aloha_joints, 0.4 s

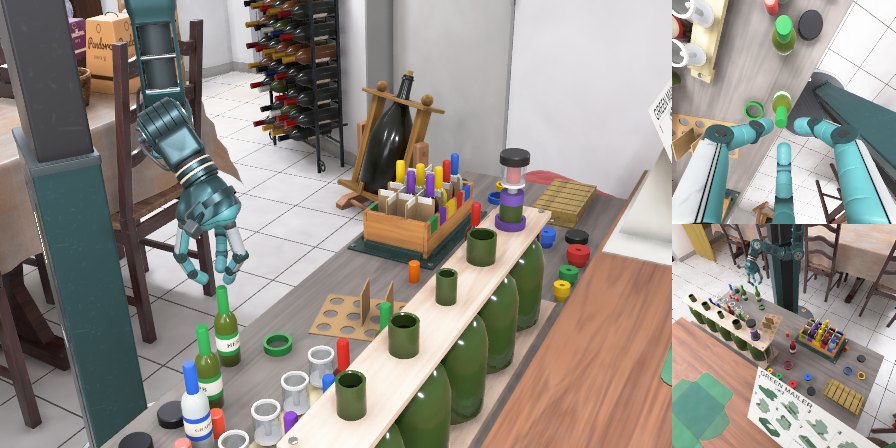R joints 105 -7 123 26 -84 142, 48 -299 172, 0 0 -100, -46 89 0, 29, tips 0 -23 152, 20 11 152, -19 11 152. Torso joints 751. Base. Camera -242 -1294 751, 41 80 -44, 88 -47 -4
[1.837, -0.124, 2.138, 0.453, -1.470, 2.481, 0.19, 0.000, -0.023, 0.152, 0.020, 0.011, 0.152, -0.019, 0.011, 0.152, 0.751, 0.000, 0.000, 0.000]

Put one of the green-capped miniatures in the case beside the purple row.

[1.831, -0.129, 2.120, 0.450, -1.445, 2.474, 0.19, 0.000, -0.023, 0.152, 0.019, 0.011, 0.152, -0.020, 0.011, 0.152, 0.751, 0.000, 0.000, 0.000]
